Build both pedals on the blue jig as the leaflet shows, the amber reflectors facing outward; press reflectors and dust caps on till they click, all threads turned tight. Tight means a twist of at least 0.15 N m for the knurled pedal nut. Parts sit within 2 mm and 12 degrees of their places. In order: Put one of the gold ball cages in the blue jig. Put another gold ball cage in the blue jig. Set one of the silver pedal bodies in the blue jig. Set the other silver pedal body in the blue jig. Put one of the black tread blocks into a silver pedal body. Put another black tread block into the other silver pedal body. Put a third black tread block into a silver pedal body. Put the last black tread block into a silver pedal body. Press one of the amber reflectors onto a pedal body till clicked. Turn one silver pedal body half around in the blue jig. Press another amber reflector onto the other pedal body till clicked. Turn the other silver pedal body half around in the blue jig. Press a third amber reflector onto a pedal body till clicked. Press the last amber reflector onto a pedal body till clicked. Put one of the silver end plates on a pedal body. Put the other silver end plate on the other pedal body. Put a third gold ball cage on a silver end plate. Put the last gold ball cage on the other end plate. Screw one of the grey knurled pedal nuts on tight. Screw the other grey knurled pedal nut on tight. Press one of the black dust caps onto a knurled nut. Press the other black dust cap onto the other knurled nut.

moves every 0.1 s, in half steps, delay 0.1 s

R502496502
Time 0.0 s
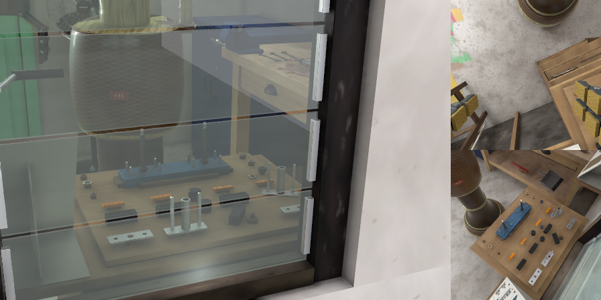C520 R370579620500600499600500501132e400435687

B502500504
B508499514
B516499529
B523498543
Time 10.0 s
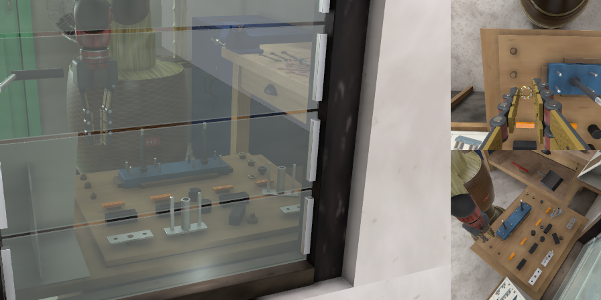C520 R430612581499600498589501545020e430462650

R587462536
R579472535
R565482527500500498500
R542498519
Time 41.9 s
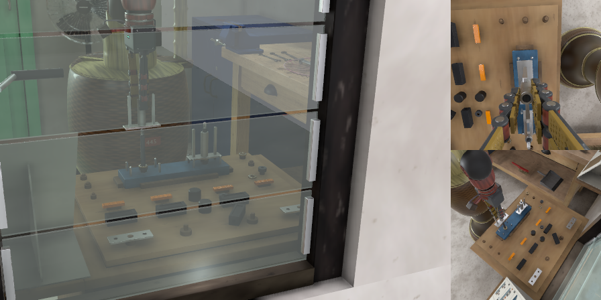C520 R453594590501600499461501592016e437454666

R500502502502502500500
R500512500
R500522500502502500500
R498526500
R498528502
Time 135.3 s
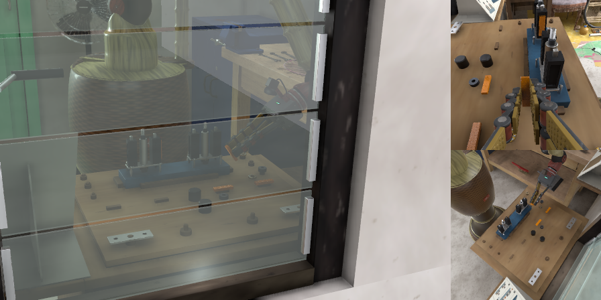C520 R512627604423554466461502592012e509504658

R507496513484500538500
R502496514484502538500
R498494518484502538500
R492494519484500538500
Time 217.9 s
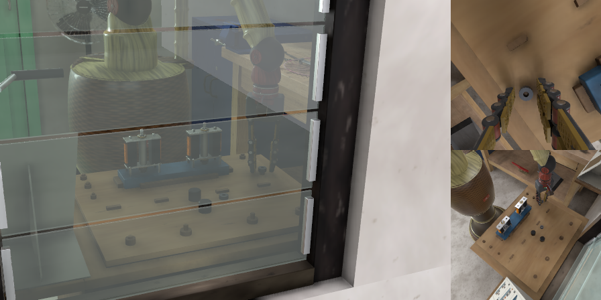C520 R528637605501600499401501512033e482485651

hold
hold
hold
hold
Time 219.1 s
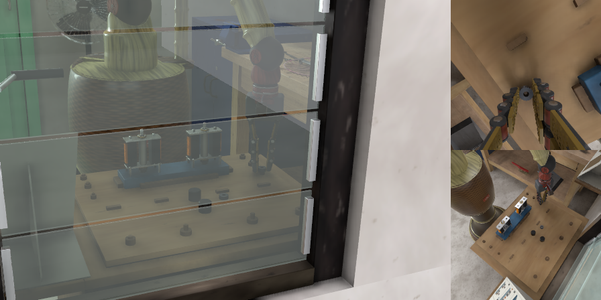C520 R527636605501600499401501512020e481484651

R482402500500498500500
R462400500500496500500
R444408500502494502500
R422426499502492502500
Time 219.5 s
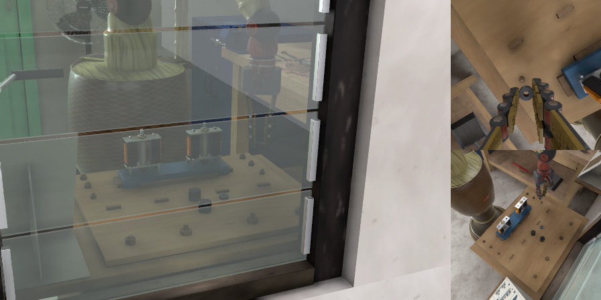C520 R524619605502600498401502510020e473473658

R409442500502490502500
R399458501502488502500
R399464501500488502500
R407474500500490502500
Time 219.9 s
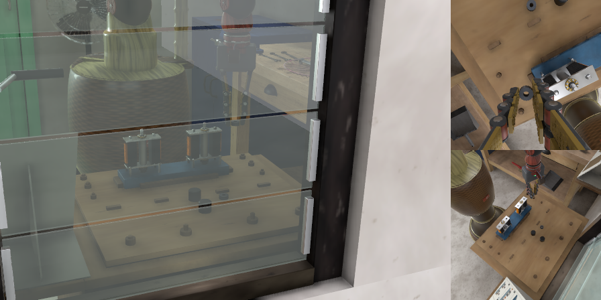C520 R507606606502600499400502504020e459464665

R422482499500492502500
R450498500
R474510501
R490512501
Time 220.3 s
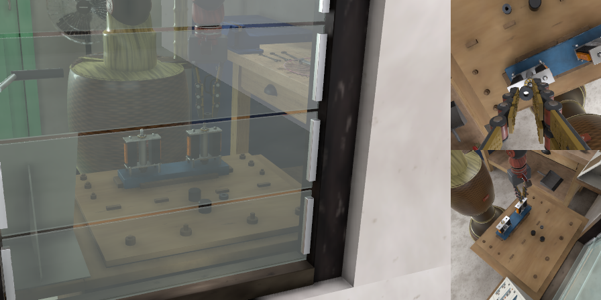C520 R491603606502600499400502498020e451460669

hold
hold
hold
hold
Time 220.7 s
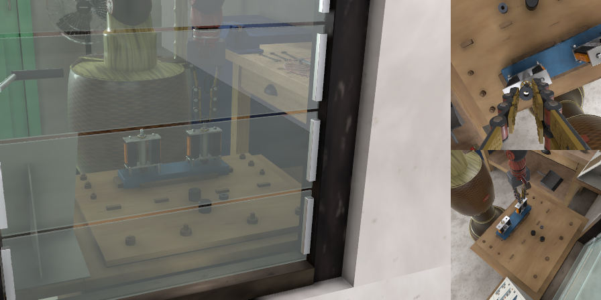C520 R490605606501600499400501498020e451460668

hold
R496498500
hold
hold
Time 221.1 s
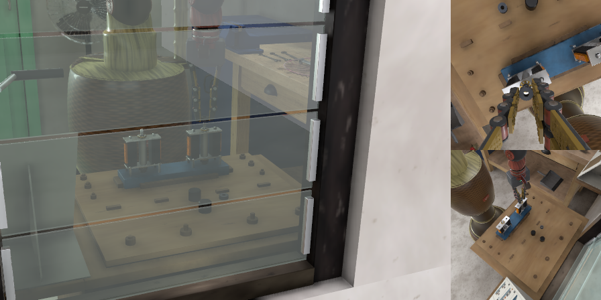C520 R490605606501600499400501498020e451460668

hold
R498502502
R498506502498500500500
R498510502
R498510500
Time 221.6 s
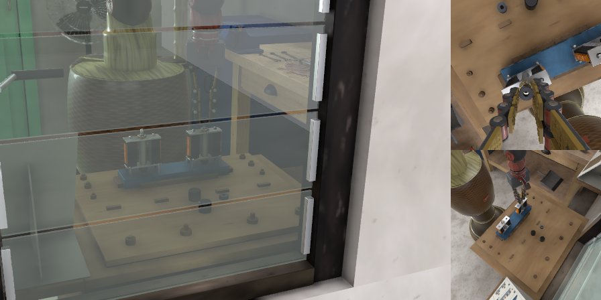C520 R490606606501600499400501498020e452461668

R498510500498500498500
R496510500498506498500
R496504502498542498500
R496500500500584500500e502508496
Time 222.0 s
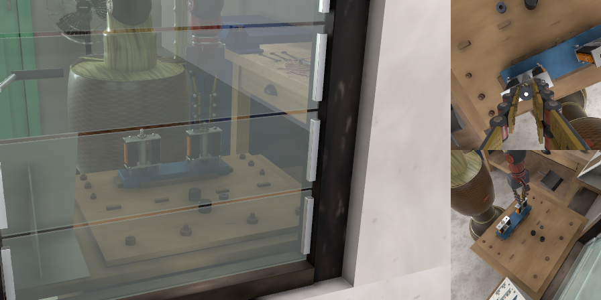C520 R490609606501600498400501502020e452462667

R498500500500608498500
R498500500500612498500
R498500502500612498500
R498500502500612498500
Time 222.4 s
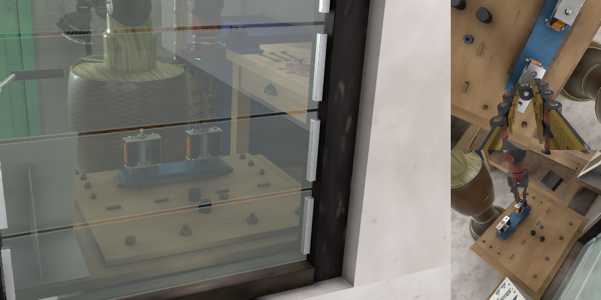C520 R490609606501600498428502569020e452462667

R498500500500612496500
R498500500500612496500
R498500500500612496500
R498500500500612498500
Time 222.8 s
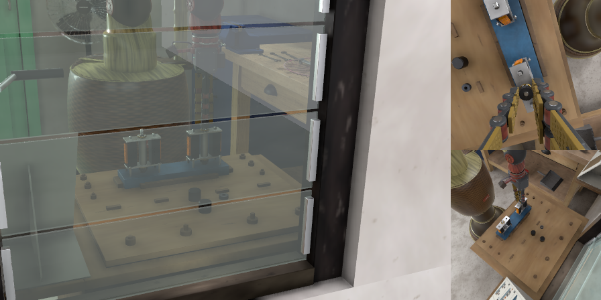C520 R490609606501600498498502600020e452462667

R498500500500612498500
R498500500500612498500
R498500500500612496500
R498500500500612496500
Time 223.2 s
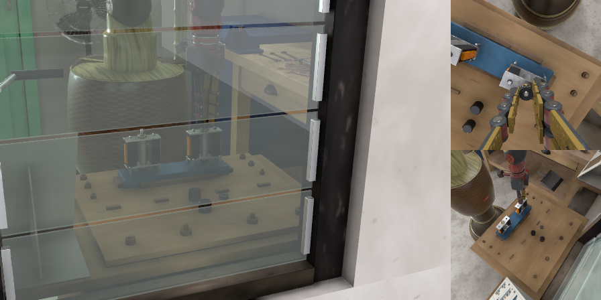C520 R490609606500600498569501572020e452462667

R498500500500612496500
R498500500500612498500
R498500500500612498500
R498500500500612498500
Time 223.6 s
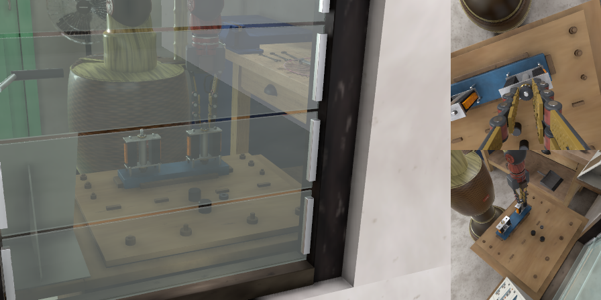C520 R490609606501600498600500501020e452462667

R498500500498612498500
R498500498498612498500
R498500498498612496500
R498500498498612496500
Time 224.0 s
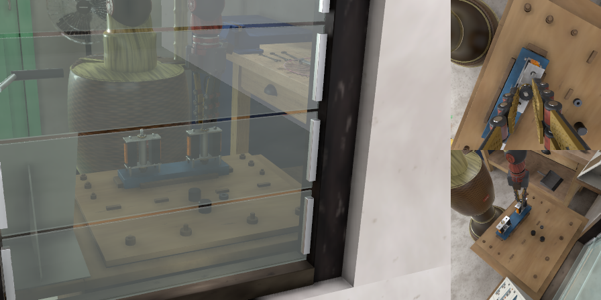C520 R490609606500600498571499430020e453462667

R498500498498612498500
R498500498500612498500
R496500498498612498500
R496500500498612498500
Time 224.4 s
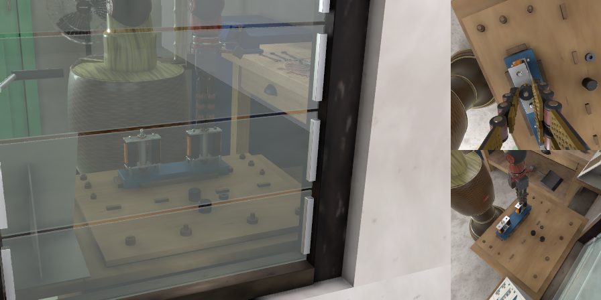C520 R490609606501600498501498400020e453462666

R496500500498612498500
R496500500500606498500
R496500500500568498500
R496500500500528500500
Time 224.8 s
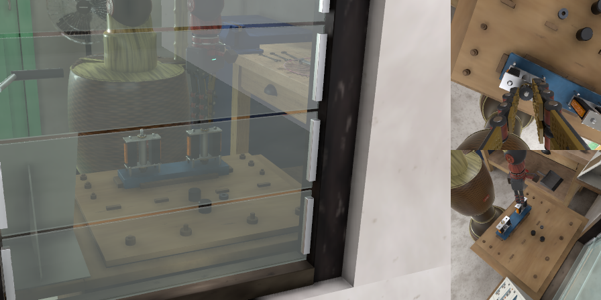C520 R490609606501600498432499426020e452462667

hold
hold
R496500500498498500510
R496500500498498500508
hold
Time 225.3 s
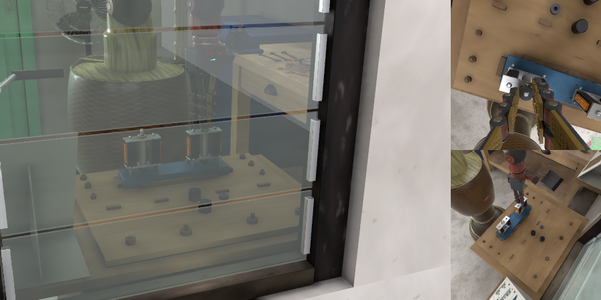C520 R490609606501600498429499430020e452462667

R496500500500500500500
R498496500
hold
R498494502500492500500
